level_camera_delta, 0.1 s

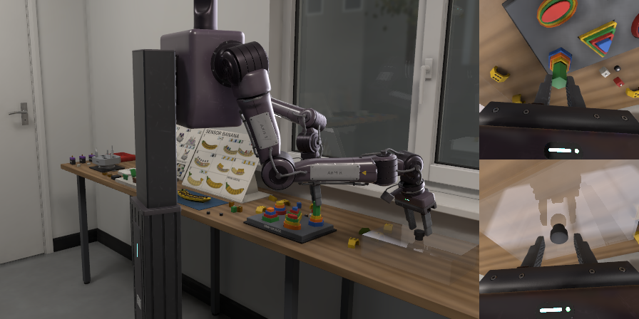R 527 452 1310, 31 94 15, -45 0 89, 48. L 268 447 1569, 17 98 4, -21 0 98, 23. Base. Camera 556, 0 19 98, 100 -1 0

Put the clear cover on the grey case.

R499511500500500500460 L500505500500500500477 B500500500
